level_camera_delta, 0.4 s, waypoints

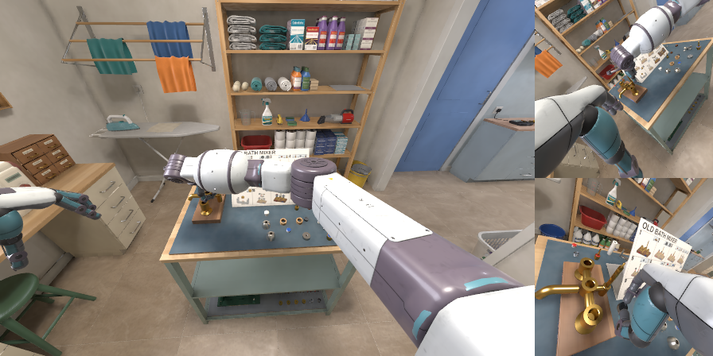R -251 560 614, 0 100 -1, 58 1 81, 5, tips 25 40 134, 27 75 135, 9 56 79. L -495 361 264, 0 100 0, -33 0 -94, 119, tips 21 14 152, 30 -130 154, 6 -130 154. Base. Camera 706, 0 59 81, 100 0 0

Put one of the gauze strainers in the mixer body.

R447518512502501500495t501507497i501495498m500500500 L500500500500500500500 B500500500
